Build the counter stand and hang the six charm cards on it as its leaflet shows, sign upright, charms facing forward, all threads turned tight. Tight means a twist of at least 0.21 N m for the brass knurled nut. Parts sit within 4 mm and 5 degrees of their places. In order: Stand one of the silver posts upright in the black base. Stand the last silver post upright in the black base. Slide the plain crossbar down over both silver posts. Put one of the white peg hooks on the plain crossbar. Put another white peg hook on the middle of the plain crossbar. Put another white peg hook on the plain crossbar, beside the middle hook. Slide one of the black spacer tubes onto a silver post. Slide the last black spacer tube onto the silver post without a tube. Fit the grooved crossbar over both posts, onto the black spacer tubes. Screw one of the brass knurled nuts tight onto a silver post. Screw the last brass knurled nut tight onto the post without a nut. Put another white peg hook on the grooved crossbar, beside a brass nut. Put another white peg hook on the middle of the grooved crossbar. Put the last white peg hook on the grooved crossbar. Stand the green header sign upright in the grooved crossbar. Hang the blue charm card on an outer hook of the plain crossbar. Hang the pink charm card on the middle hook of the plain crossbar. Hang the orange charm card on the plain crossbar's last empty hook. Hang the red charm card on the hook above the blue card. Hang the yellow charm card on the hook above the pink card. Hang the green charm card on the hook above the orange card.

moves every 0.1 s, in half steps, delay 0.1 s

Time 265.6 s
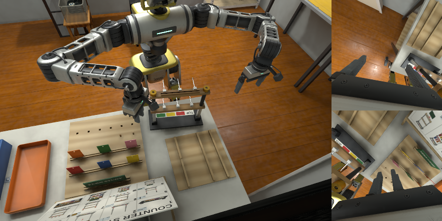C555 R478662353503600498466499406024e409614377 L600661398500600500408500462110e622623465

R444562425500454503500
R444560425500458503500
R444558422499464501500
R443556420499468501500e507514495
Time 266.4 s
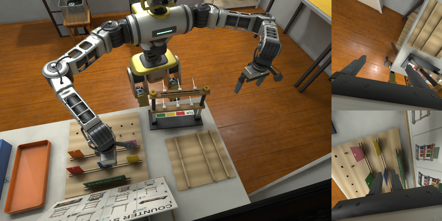C555 R453687319501600500519500402024e409624376 L600661398500600500408500462110e622623465

R459534438
R476522459
R491510478
hold
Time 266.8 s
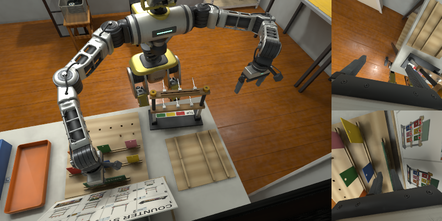C555 R443694306501600501521500402024e417628372 L600661398500600500408500462110e622623465

hold
hold
hold
hold
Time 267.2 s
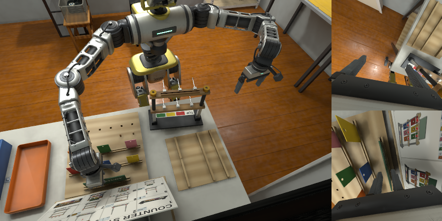C555 R443695305501600500521500402024e418628372 L600661398500600500408500462110e622623465

R500500500
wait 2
R500510500
R501522501
R501532501
R501536501
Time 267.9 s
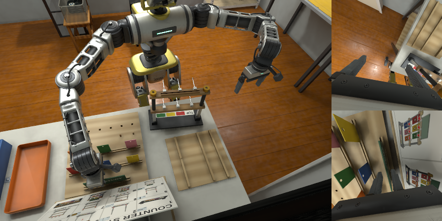C555 R443697305501600500521500402024e418629372 L600661398500600500408500462110e622623465

R500534500
R500526500
R500514500
R500504500499500501500
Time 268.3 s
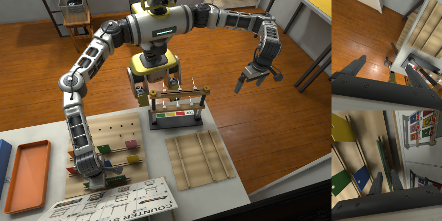C555 R443704305501600500521500402024e420633372 L600661398500600500408500462110e622623465

hold
hold
hold
R500500500500500500476
hold
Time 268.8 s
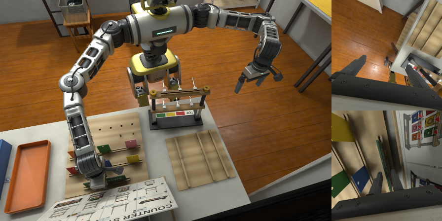C555 R443704305500600499521499402024e420633372 L600661398500600500408500462110e622623465

hold
hold
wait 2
R500486500
R501472501
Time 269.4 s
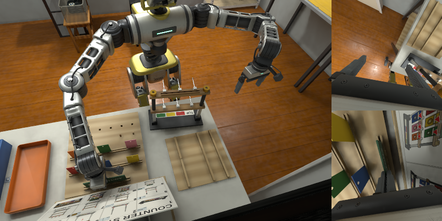C555 R443704305500600499521499402003e420633372 L600661398500600500408500462110e622623465

R506458508499500499500
R512452519496502499500
R526446537494502500500e457466517
R541440556493502499500
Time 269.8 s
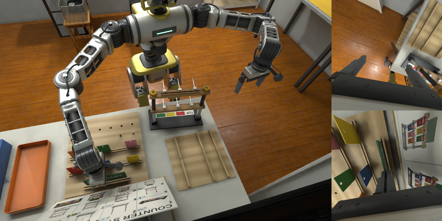C555 R445696307500600498520498402003e415629373 L600661398500600500408500462110e622623465

R552438567494502497500
R558440567494502497500
R564442564493502499500
R566444564493502499500
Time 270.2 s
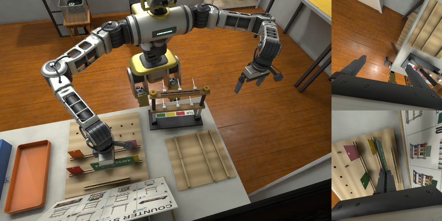C555 R455684320501600492519492402003e406623378 L600661398500600500408500462110e622623464

R569444561493502499500
R571444559493502499500e511476494
R573446556491502498500e521470489
R576446553491502498500
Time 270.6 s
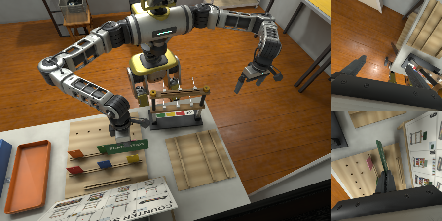C555 R469671333501599486517486403003e407619378 L600661398500600500408500462110e622623464

R576448553493502499500
R577446552493502499500
R577448555491502498500
R577450555491502498500
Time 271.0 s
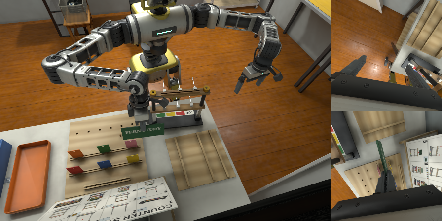C555 R486660345502598479515479403003e415613374 L600661398500600500408500462110e622623465

R579454556491502498500e566462484
R576456559491502498500e572456490
R574458565491502498500
R570460569491502498500
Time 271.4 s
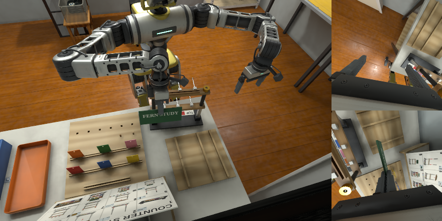C555 R503650357503596472513472405003e429605371 L600661398500600500408500462110e622623465

R563466577493502499500
R556474584493502499500
R546480591
R535488592
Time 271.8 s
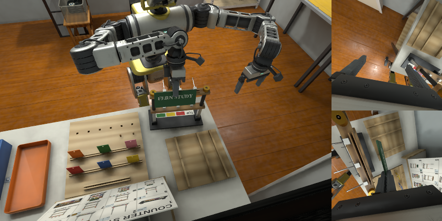C555 R516642374504594466511466407003e446597371 L600661398500600500408500462110e622623465

R522496571
R511504548e526484510
R504504522
hold
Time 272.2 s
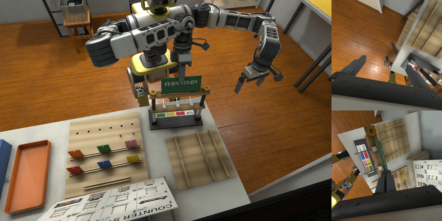C555 R522641389504594466511465407003e456593374 L600661398500600500408500462110e622623465

hold
hold
hold
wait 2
R499502499
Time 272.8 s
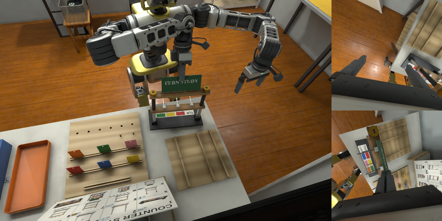C555 R522641390504594466511466407003e457592374 L600661398500600500408500462110e622623465

R499506499
R497510497
R499508499499502501500
R499504499
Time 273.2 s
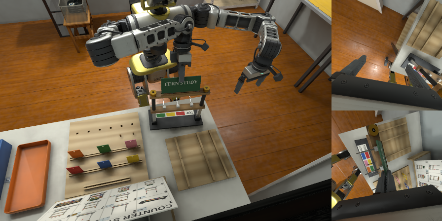C555 R521643390504594466511466407003e456593373 L600661398500600500408500462110e622623465

R500502503500500500500
R499502504
R500502503503500500500
R501500499510500501500
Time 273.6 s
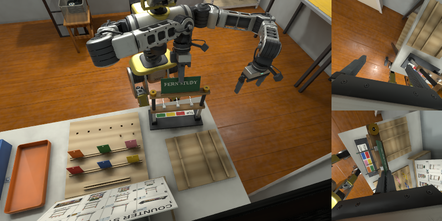C555 R521643390503594466511466407003e457593373 L600661398500600500408500462110e622623465

R501500493514500502500
R500500492516500501500
R501502493516500501500
R501502493517500502500
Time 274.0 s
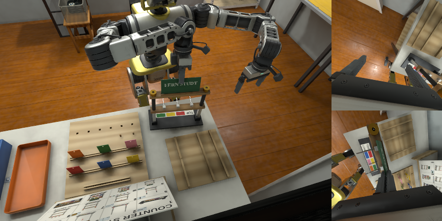C555 R521643389503597476511476404003e455595372 L600661398500600500408500462110e622623465

R501500493517500502500
R501502493514500502500
R501502493514500502500
R501504493514500502500
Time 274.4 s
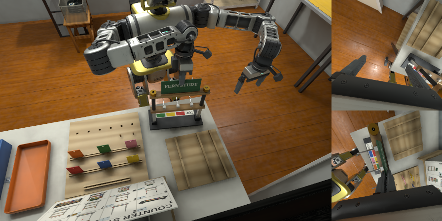C555 R522644387501599487512487402003e454599371 L600661398500600500408500462110e622623465

R501504493516500501500
R500504494514500502500
R500508494510500501500
R500510497504500501500
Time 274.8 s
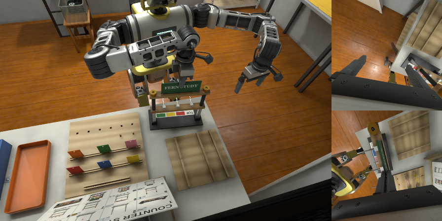C555 R522645386500600498512498401003e453602370 L600661398500600500408500462110e622623465

hold
hold
R500504500501500501519
hold
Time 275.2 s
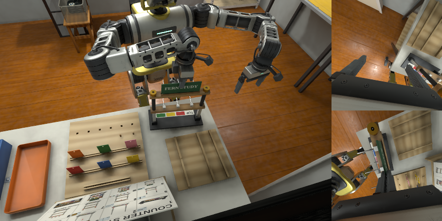C555 R522645386500600499512500401004e453603369 L600661398500600500408500462110e622623465

hold
hold
hold
hold
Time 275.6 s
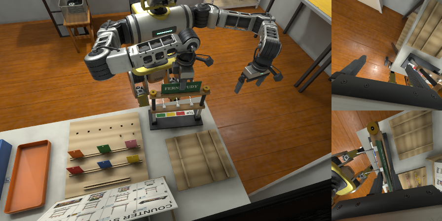C555 R522646386499600500512500401022e453603369 L600661398500600500408500462110e622623465

hold
hold
R500488500
R500474500
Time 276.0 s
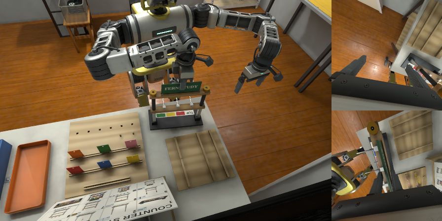C555 R522646386499600500512500401022e453603369 L600661398500600500408500462110e622623465

R500462500
R500456500500500500540
R500444500500500500540e501460514
R500434500500500500535e498442523
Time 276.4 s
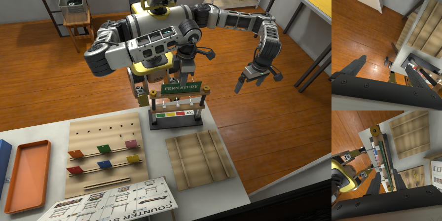C555 R522637386499600500512500401048e454600370 L600661398500600500408500462110e622623465

R500440503e500450521
R501458501e498466517
R501480499e499480510
hold
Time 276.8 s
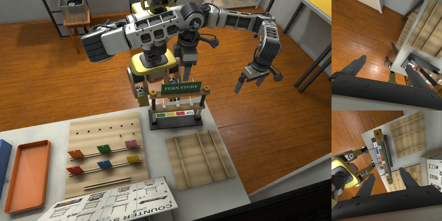C555 R522626386499600500512500401068e453590375 L600661398500600500408500462110e622623465

hold
hold
B499500500
B491500500
B478500500
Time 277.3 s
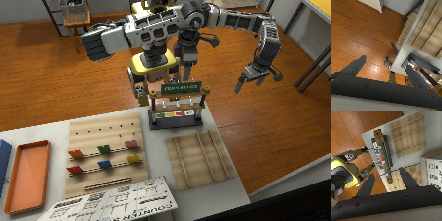C555 R522626386499600500512500401068e453589375 L600661398500600500408500462110e622622465

B462500500
B450500499
B444500499
R499498501 B444500499
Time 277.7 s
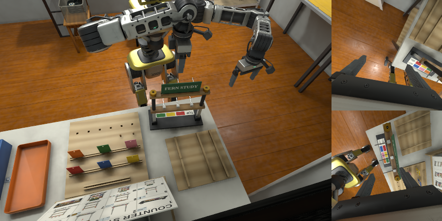C555 R517626399499600500512501401068e448589388 L595661411500600500408500462110e616623478

B449500500
B459500500
B473500500
hold
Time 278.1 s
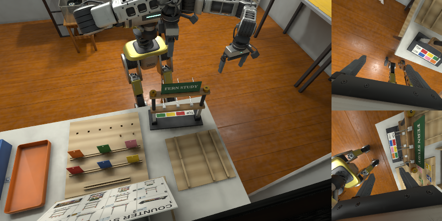C555 R508625420499600500512500401068e439589409 L586661431500600500408500462110e608623498

hold
hold
hold
hold
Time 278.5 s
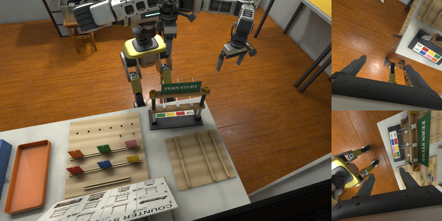C555 R507626421499600500512500401068e438589411 L585661433500600500408500462110e607623500

hold
hold
hold
hold
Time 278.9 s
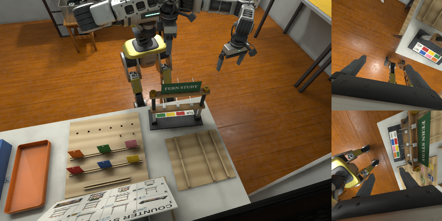C555 R507626421499600500512500401068e438589411 L585661433500600500408500462110e607622500

hold
hold
R491510489500502500500
R479522475501506499500
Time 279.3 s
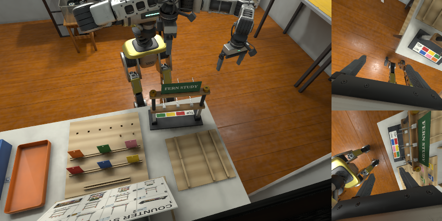C555 R507626421499600500512500401068e438589411 L585661433500600500408500462110e607622500

R463536458501514499500
R452548443501520496500
R446556434501526496500
R443558432500530494500
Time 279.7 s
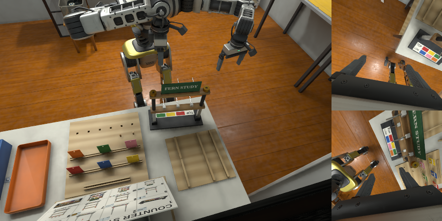C555 R498634412502600501500501400068e429594408 L585661433500600500408500462110e607622500

R445558430498534496500e431532499
R446558429496536496500
R446558429494540495500
R444558427491542492500
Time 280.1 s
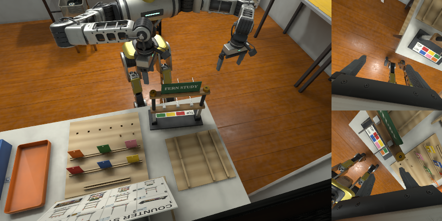C555 R486647396505600498474500403068e415602407 L585661433500600500408500462110e607622500

R444558425487542491500
R446556423484540491500
R446554423481540491500
R444554425478540488500e449528521
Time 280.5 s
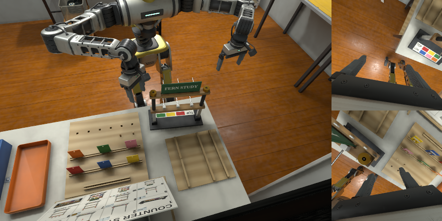C555 R474660380510599487446494416068e402610410 L585661433500600500408500462110e607622500

R443556423478538485500e447524525
R443554423477534484500
R443554423477532484500
R443554426475532483500
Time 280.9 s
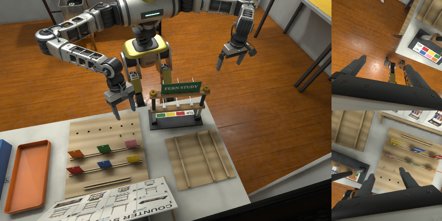C555 R462671363514593467424489436068e392616414 L585661433500600500408500462110e607623500

R441554425475532483500
R441554425475530483500
R444554425477528481500
R446554426477526481500
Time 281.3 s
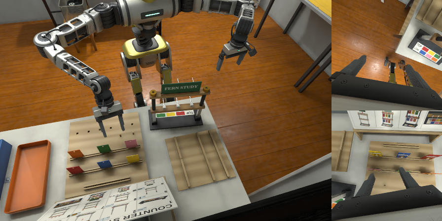C555 R449683347516584448410490457068e385623419 L585661433500600500408500462110e607623500

R447554427477526481500
R456550433479524481500e507522495
R474538449484518485500
R487524467488512489500
